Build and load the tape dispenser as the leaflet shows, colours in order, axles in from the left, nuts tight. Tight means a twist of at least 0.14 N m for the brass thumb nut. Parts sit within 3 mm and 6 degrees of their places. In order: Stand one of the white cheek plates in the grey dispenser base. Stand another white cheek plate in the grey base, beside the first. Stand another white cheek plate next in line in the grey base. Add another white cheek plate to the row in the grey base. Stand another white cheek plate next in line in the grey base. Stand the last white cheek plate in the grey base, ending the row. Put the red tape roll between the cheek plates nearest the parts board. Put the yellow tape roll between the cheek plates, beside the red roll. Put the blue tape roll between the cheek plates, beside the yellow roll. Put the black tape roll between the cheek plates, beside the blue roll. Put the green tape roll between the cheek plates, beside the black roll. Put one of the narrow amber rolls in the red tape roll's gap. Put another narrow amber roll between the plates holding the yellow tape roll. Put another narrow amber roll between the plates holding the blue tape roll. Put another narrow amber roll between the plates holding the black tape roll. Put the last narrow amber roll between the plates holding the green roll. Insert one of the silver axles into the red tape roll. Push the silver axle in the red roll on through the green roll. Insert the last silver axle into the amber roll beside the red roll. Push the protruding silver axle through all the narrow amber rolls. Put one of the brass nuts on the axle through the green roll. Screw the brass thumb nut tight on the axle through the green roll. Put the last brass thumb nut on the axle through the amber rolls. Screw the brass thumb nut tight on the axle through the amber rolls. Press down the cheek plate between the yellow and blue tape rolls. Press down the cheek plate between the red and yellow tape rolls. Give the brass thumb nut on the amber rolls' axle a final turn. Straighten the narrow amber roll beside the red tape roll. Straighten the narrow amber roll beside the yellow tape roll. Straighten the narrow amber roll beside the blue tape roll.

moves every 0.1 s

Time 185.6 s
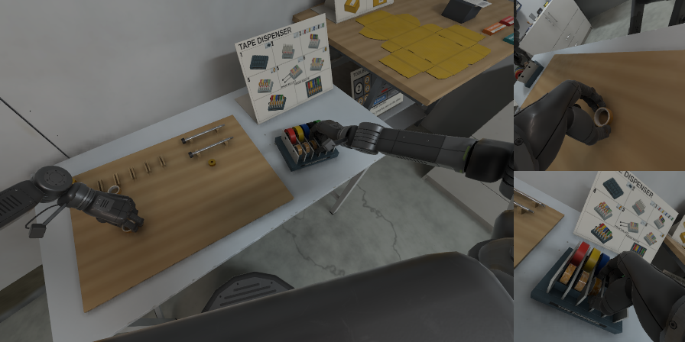C557 R552653377479597515467479592019t515523624i516570625m507545563r490543556l478541551e616575296 L406664308500600500401500514030t515478624i524433625m506433625r490460563l479461557e373579249 E487556

hold
Rt502512497i501489497 L500499499r500500497l500500498
R500500500t500504499i500496499 L500494499r500500497l500500498
R500501500t500499500i500501500 L500485500
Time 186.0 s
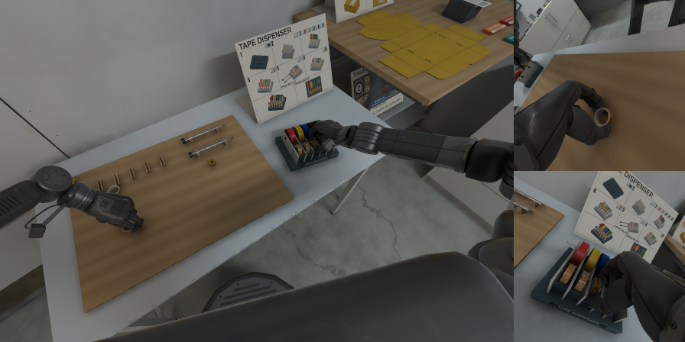C557 R552653377479597515467479592020t516522624i515570625m507545563r490543556l478541551e616575296 L406663308500600500401500514030t515478624i524433626m506433625r490460560l479461554e373578249 E487556

L504473502500499499500i499510497r500499497l500499498
Rt500499500i500502500 L511467505500498498500
Rt500498500i500502500 L527470513500495495500e498490503
R500499500t500495500i500506500m500500502r500499501l500499501 L542478521501492491500
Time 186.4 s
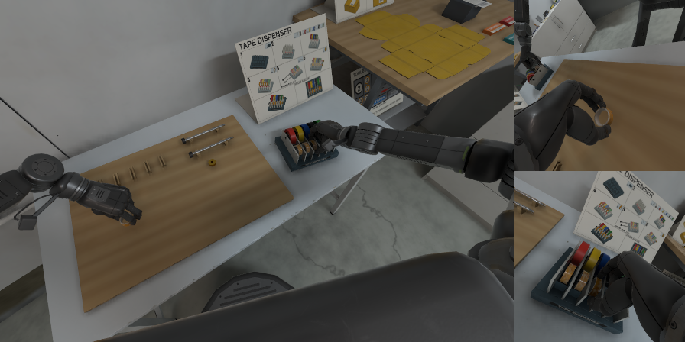C557 R552653377479597515467479592023t515521624i515572625m507545563r490543556l478541551e616575296 L411651311503600500401503510030t515478624i524433626m507433625r490459557l479460552e371574249 E487556

R500494500i500505500m500499505r500499502l501498503 L554484527501490489500r499499499l500499499
R500487500i500503500m500498507r500498506l501498505 L557487529500489488500
R499473499499500501500t500499500m500499507r500499504 L560488529500489488500e514512521
R495463498497499502500m500500506 L559488529501489488500m499508497r500498499l500499500e516512522
